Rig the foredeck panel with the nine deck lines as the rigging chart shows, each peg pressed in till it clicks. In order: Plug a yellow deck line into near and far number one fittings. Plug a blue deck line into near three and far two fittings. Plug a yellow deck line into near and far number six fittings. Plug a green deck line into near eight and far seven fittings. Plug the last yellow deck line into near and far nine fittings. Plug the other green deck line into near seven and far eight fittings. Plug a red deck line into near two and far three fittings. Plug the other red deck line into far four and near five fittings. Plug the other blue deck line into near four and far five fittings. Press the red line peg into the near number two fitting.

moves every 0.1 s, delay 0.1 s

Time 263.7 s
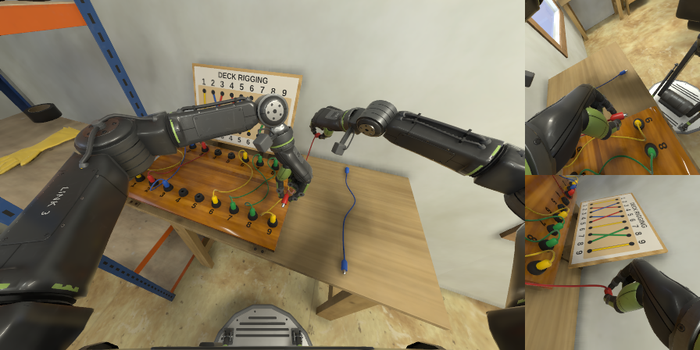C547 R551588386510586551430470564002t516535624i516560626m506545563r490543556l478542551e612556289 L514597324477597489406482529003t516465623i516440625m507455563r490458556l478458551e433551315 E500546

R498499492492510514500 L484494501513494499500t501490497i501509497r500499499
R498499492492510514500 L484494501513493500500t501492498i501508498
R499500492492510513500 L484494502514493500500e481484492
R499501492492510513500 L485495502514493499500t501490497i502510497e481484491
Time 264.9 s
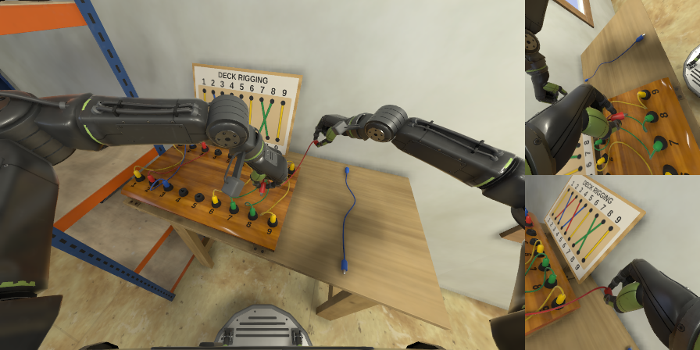C547 R550590378478593528475467591002t516535624i516560626m506545563r490543556l478542551e616560285 L500591329478593530403478496003t516466624i516440625m507455563r490457555l478458551e413538308 E500546

hold
Rt499511496
hold
B499499503
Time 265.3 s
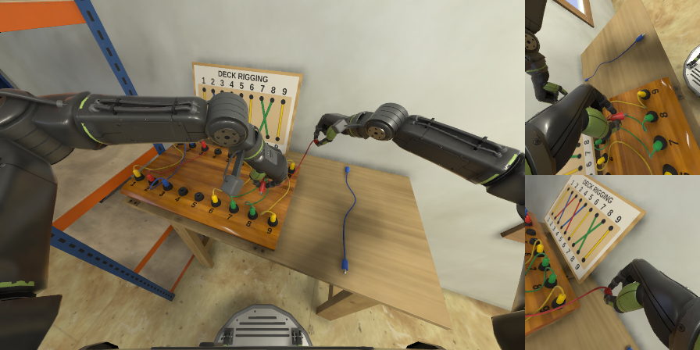C547 R550589378478593528475467591002t515535624i516560626m506545563r490543556l478542551e616558285 L500590329478593530403478496003t516466624i516440625m507455563r490457555l478458551e413537307 E500546

B497497515
Rt502512496 B493494533
B490491548
B489489553
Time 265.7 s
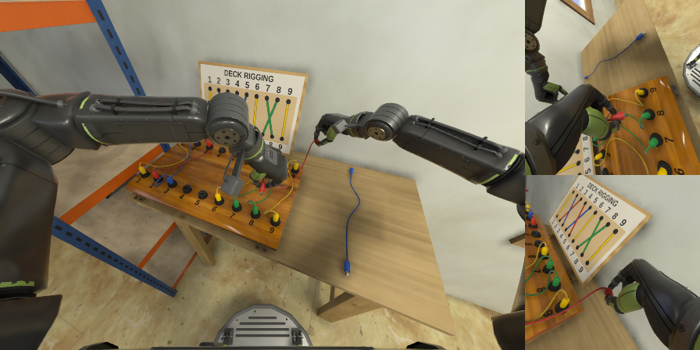C547 R550589378478593528475467591002t513535624i516560626m506545563r490543556l478542551e616558284 L500591328478593529403478496003t516466624i516440625m507455563r490457555l478458551e413537307 E500546

B491490547
Rt503511497 B494494532
B497498513
hold
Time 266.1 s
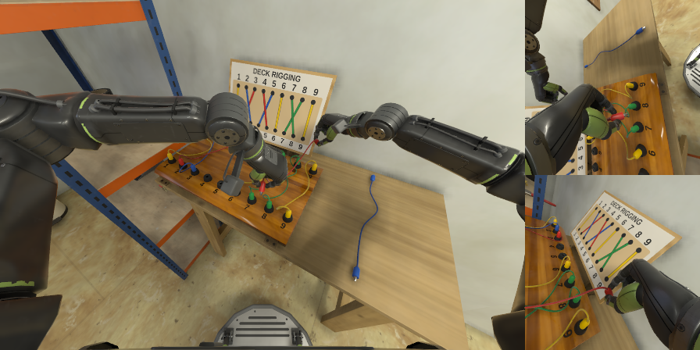C546 R550589379478593528475467591002t514535624i516560626m506545563r490543556l478542551e615558286 L500590329478593530403478496003t516466624i516440625m507455563r490457555l478458551e412537308 E500546

hold
hold
hold
hold
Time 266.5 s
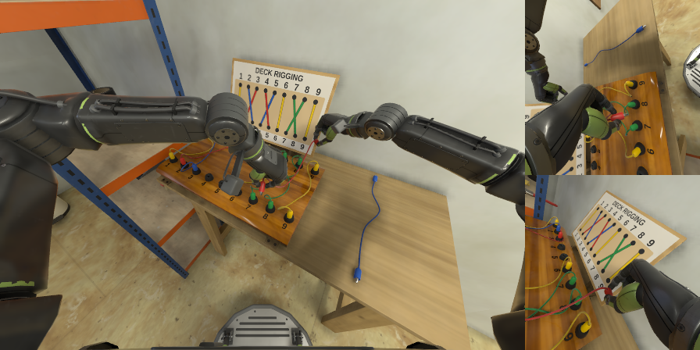C547 R550589378478594528475467591003t515535624i516560626m506545563r490543556l478542551e616558284 L500591329478593529403478496003t516466624i516440625m507455563r490457555l478458551e413537307 E500546

hold
hold
hold
R494499500499501502500 L496499500502499500500
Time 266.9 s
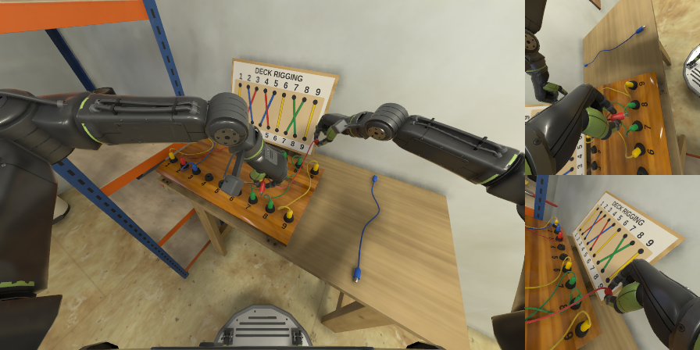C547 R550589378478593528475467591003t515535624i516560626m506545563r490543556l478542551e616558285 L500590329478593530403478496003t516466624i516440625m507455563r490457555l478458551e412537308 E500546

R489499502498503504500 L494499502504498500500
R481499505497505506500 L490499505508496499500
R474499508495507509500 L486499508511495499500
R467500510493509511500 L481500511513493499500
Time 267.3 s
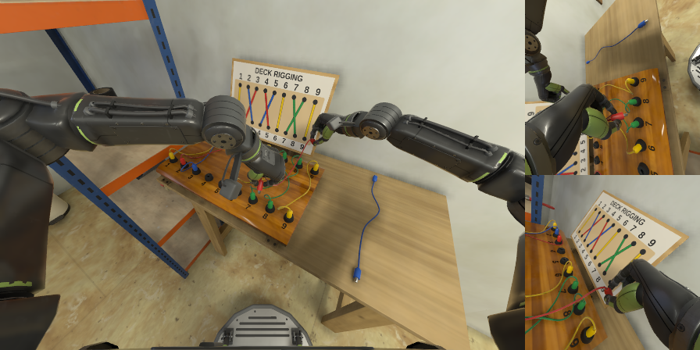C547 R546589380474593526480468593003t515535624i516560626m506545563r490543556l478542551e613559288 L498590330477591535403479492003t516466624i516440625m507455563r490457555l478458551e410537306 E500546

R462500512493510513500 L479500512515492499500
R461500514493510514500e473505523 L479501513516492499500
R461501515492510514500e470505523 L479501513516492499500
R461501517493510513500e466507523 L477502514515493500500t502492498
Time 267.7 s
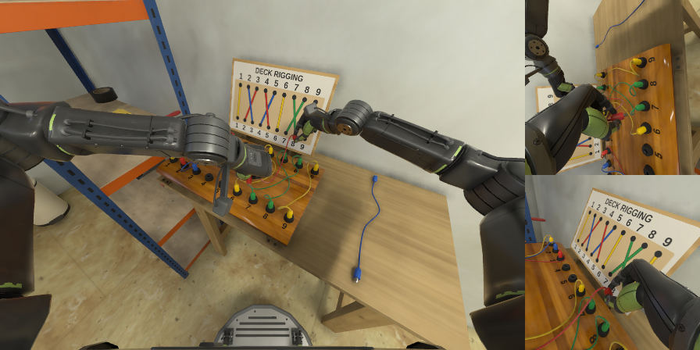C547 R530590385460589521499476597003t515535624i516560626m506545563r490543556l478542551e603561297 L490590337474582551404484477003t516466624i516440625m507455563r490457555l478458551e404538303 E500546

R460503520493509512500e462507523 L475504515515493500500
R459503526494508512500t503513496i501488496e457507522 L472506516515493499500
R458506528494508511500e452506521 L470509517513493499500t501490497i501510497
R460509527495508510500t503516495i502485495 L471511517512494500500t500491497i501509497
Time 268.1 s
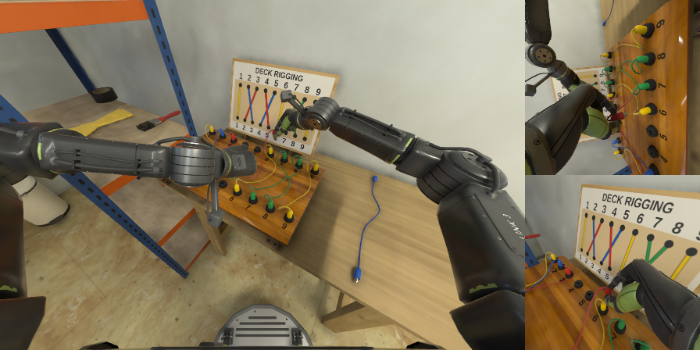C547 R513591395446582518515488598002t515535624i516560626m506545563r490543556l478542551e587564307 L479592344468570564407492463003t517466624i516440625m507455563r490457555l478458551e397543300 E500546

R464514525495507509500t503518494i503483494 L474517515511495500500
R471518520497506507500t502520493i503481493 L480519512509496500500
R478519515498504505500t502522491i504478491 L485520509506497500500
R487517509499502503500t502524490i504476490 L491517505
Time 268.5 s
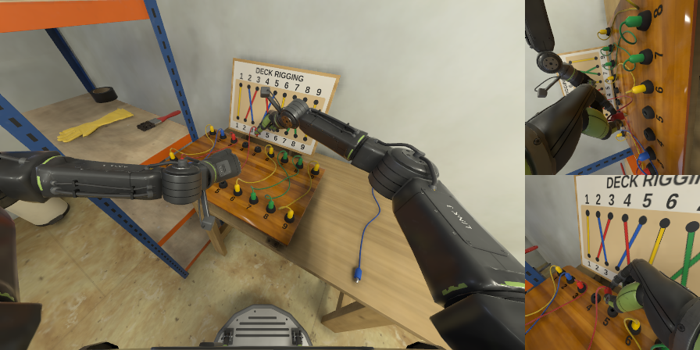C547 R497597407437576518526498597002t516536624i515560626m506545563r490543556l478542551e568568313 L468599351463560572411499455003t517466624i516440625m507455563r490457555l478458551e391552295 E500546

R493512504 L496513502502500500500e497507498
R498507501t502520492i502479491 L499507500
Rt505512496i495485494m500500499
Rt509508497i494488495
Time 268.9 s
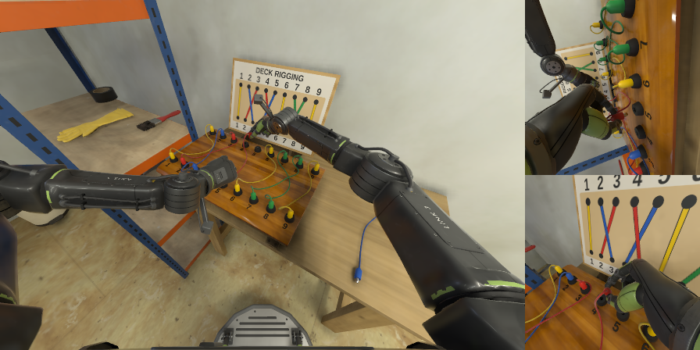C547 R493603410435574519528500596000t511538623i524559626m506545563r490543556l478542551e560570313 L465605353463557573411501454003t517466624i516440625m507455563r490457555l478458551e389556294 E500546

Rt510509498i496488496
Rt507512497i499490497
Rt502513496i501491497
R502498498 L502498499
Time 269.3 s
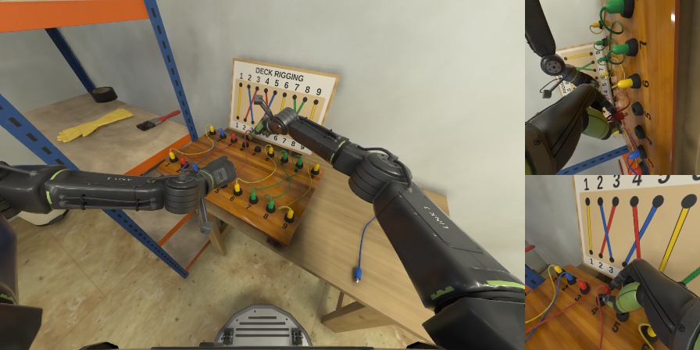C547 R493603410435574519528500596002t519535625i516560626m506545562r490543556l478542551e560570313 L465605353463557573411500454003t517466624i516440625m507455563r490457555l478458551e389556294 E500546

R503497498t498511496i501489496m500500501
L502498500
hold
L501499499
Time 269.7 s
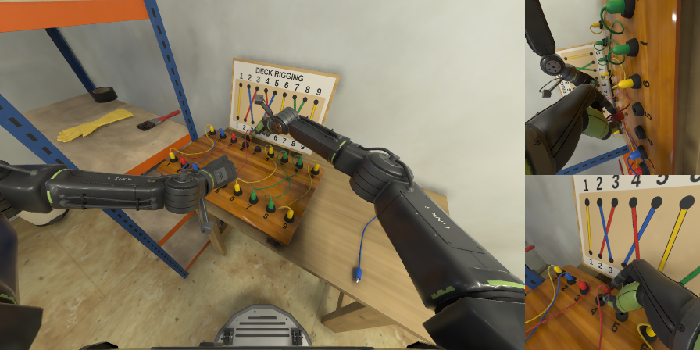C547 R493602410435574519528500596002t518536624i515560626m506545562r490543556l478542551e561570313 L465605353463557573411500454003t517466624i516440625m507455563r490457555l478458551e389556294 E500546

hold
R497501499500500499500 L502501498500500501500
R490505501500500497500 L503503498499500502500
R485508502500500496500 L503505498499500503500
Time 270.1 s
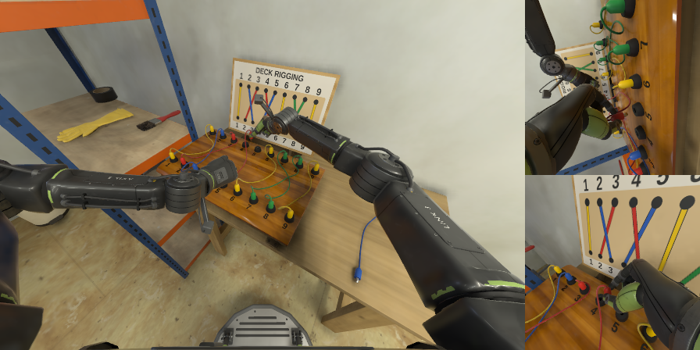C547 R493603410436574519528500596002t518536624i515560626m506545563r490543556l478542551e560570314 L465605353462557573411500454003t517466624i516440625m507455563r490457555l478458551e390556295 E500546

R484509502500500495500t498511497i502489497 L503506498499500502500
R489509501500501496500 L502506498499500502500
R495507499 L501505498
R500506498 L501505499
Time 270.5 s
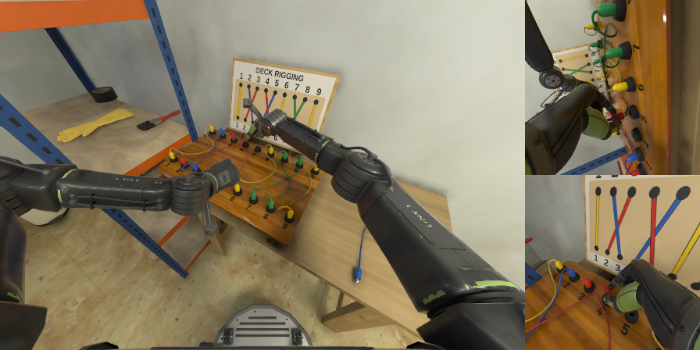C547 R487607412441578519528498596002t516536625i516560626m506545563r490543556l478542551e550570314 L466608353461557572411496454003t517466624i516440625m507455563r490457555l478458551e392557296 E500546

R502504498 L502504499
R502505498t500513495i502486495 L501502499
Rt500515494i502483494 Lt501490497i502510497
Rt501517493i503481493 L500501500t501488496i502512495
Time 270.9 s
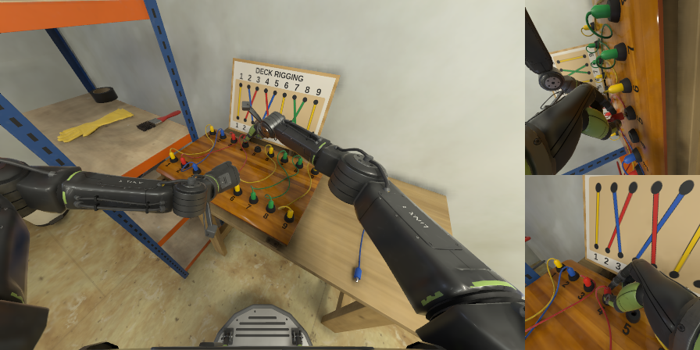C546 R486608412441578519528498596001t516536624i516560626m506545563r490543556l478542551e549571314 L466610353460557572411496455003t516466624i516440625m507455563r490457555l478458551e392558297 E500546

Rt501520493i504479492 Lt501485495i502515494
Rt501522491i504477490 Lt502483494i503517493
Rt500523491i503476490 Lt503481493i503518493
Ri500476489 Lt503479492i504520492
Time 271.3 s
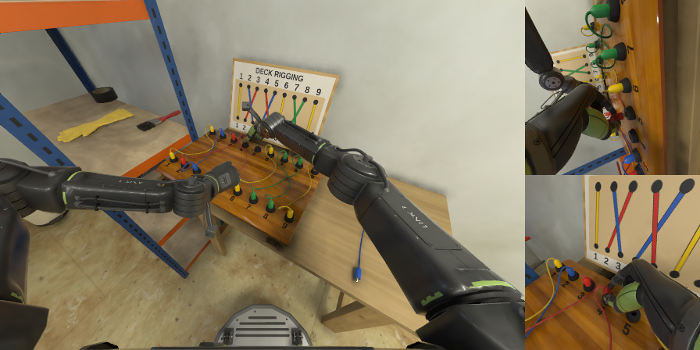C546 R486609412441578519528498596001t517536624i520560626m506545563r490543556l478542551e548571314 L466610353460557572411496455003t515466624i516441624m507455563r490457555l478458551e392558297 E500546

Rt501523490
Li503521491
Lt502479492
hold
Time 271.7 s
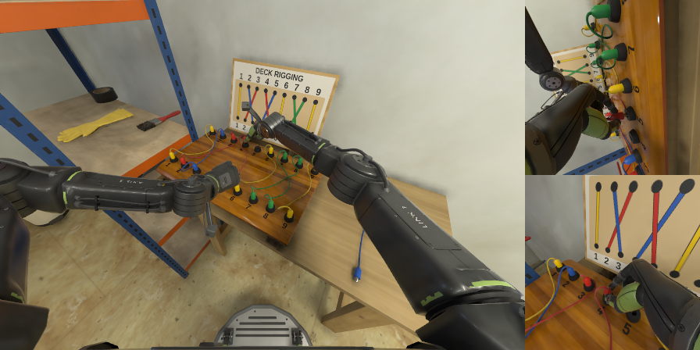C546 R486608412441578519528498596000t515537624i516559625m506545563r490543556l478542551e548571314 L466610353461557572411496455002t516464623i518440625m507455563r490457555l478458551e392558297 E500546

hold
R501502498499499499500t504525489i505474488 L499500498500499499500t503475489i504524489
Rt505528487i506472486 L498500497t504473488i505527488
R500504498499500499500i506471486 L497502498i504528487
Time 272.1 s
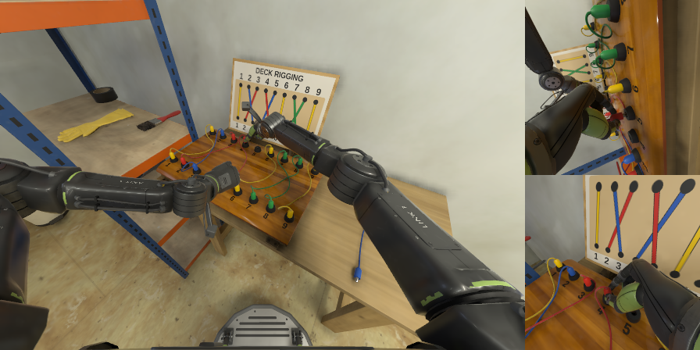C546 R486608412441579519528498596000t515537624i516559625m506545563r490543556l478542551e548571314 L466610353461557572411497454002t515464623i517440625m507455563r490457555l478458551e392558297 E500546

R500506497499503499500 L497504498
R500507497499507500500t503528487 L497504498
R500508496500510500500 L497505499
R499507496500511499500 L497505500
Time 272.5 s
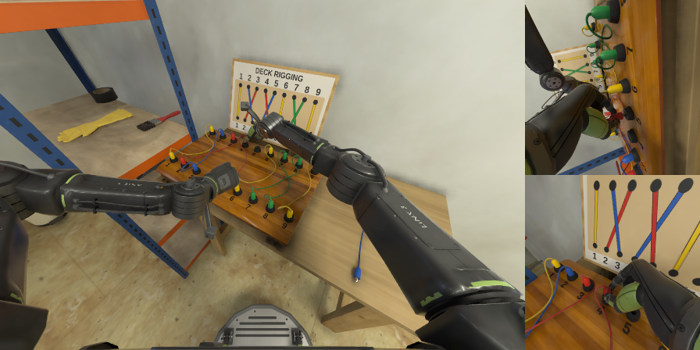C546 R486609412442579521532498595000t517537624i516559625m506545563r490543556l478542551e547571314 L465610353461557572411497454001t515463623i516440625m507455563r490457555l478458551e391559296 E500546

R499507497499511499500e492498500 L497505499
R499506498499508500500
R499506498
L497504500
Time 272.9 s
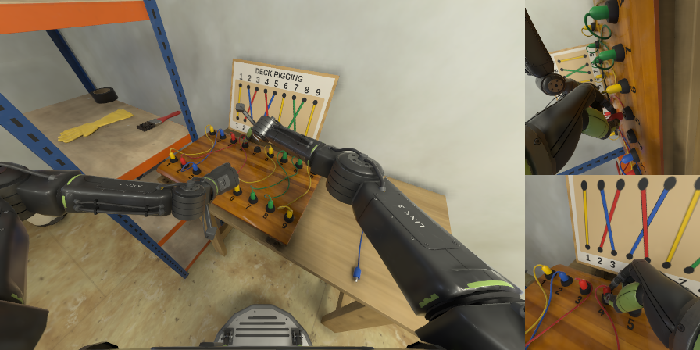C546 R486610412446578530545498589000t517537624i516559625m506545563r490543556l478542551e547570314 L465611353461557573411498454001t514463623i516440625m507455563r490457555l478458551e391559296 E500546

R500506498499500499500
Rt502531485i507468483 Lt505471486i506532484
R499502498t502534482i507465480 L496505498498500501500t506468484i507535481
R500499498498500499500t501526488i505472487 L495507498t506467483
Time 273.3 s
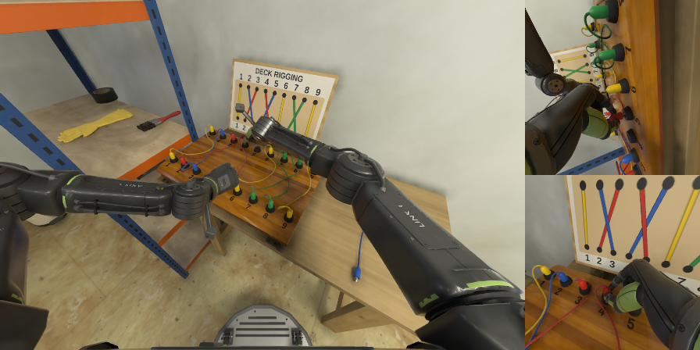C546 R486610412446578530546498589000t517538624i516559625m506545563r490543556l478542551e547570314 L465611353461557573411498454001t514463623i516440625m507455563r490457555l478458551e391559296 E500546

R500498498t500509497i501490497 L495508498498500502500
Rt500499500i499501500 L495508498i508535480
R499498499t500497500i499503500 L494509498498499501500i508535481
R497497500t501495500i500504500 L493510498t505466482i507536480
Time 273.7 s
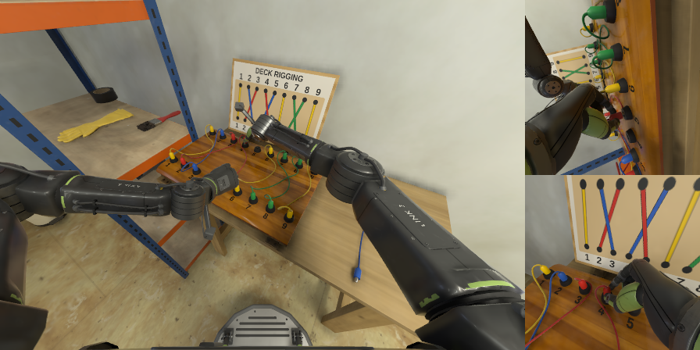C546 R486609411446579529546499589001t517537624i515560626m506545563r490543556l478542551e546570314 L465611353461557573411496455000t514463623i516439625m507455563r490457555l478458551e390559296 E500546

R496496501t500492500i500506499m500498503r500498504l500498504 L493511498
R496495502t499494500m500499503r500499503l500499503 L493511498
Ri499501500m500499507r500498507l501498506
Rr500499504l501500503
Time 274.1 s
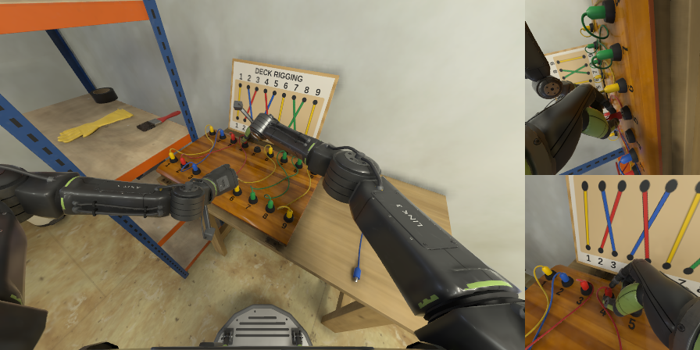C546 R485608412446579529546499589011t517529624i515566625m506544565r490542558l478540553e544569314 L464612353461557573411497455000t513461623i515438625m507455563r490457555l478458551e390560296 E500546

Rt499499500i500499500r500500504l500500503
Rm500500502r500500502l500500502
Rm500500502r500500502
Rm500500502
R498500499m500500502r500500502l501500501
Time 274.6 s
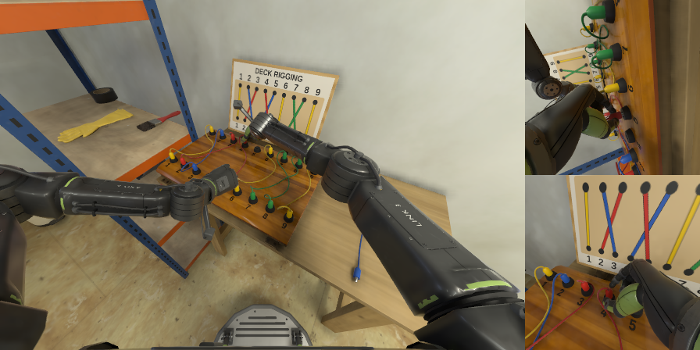C546 R485608412446579529546499589012t516528624i515566625m507543571r490541564l478540558e544569314 L464612353462557573411497455000t513461622i515438625m507455563r490457555l478458551e390560295 E500546

R497500500m500500502r500499501
Rm500500502r500499501
Rl500499501
R500499499
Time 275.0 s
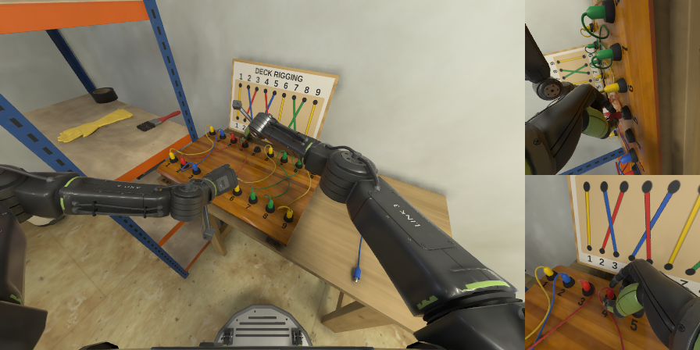C546 R484608413446579529546499589012t516528624i515566625m507543574r490540566l479540559e542569314 L464612353462557573411497455000t513461622i515438625m507455563r490457555l478458551e390560295 E500546

hold
Rt499503500i500497500
R500500500 L493510498497498502500
Ri500496500
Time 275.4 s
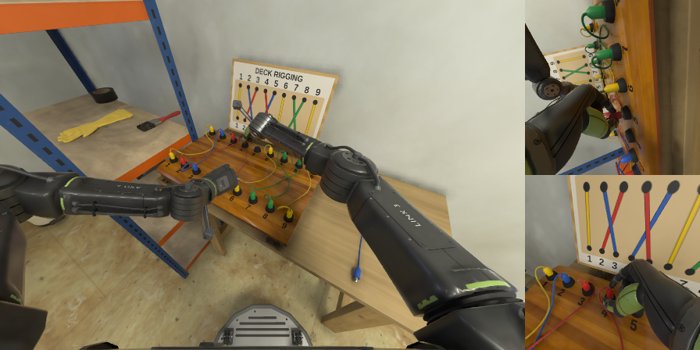C546 R484608413446579529546499589010t515529624i515565625m507543574r490540566l479539560e543569314 L464612353461557573411497455000t513461622i515438625m507455563r490457555l478458551e390560295 E500546

R499500500t500503500i500496500 L493510498
Ri500496500 L492511498
Rt500503500i500496500
Rt500498500i500501500 L492512498
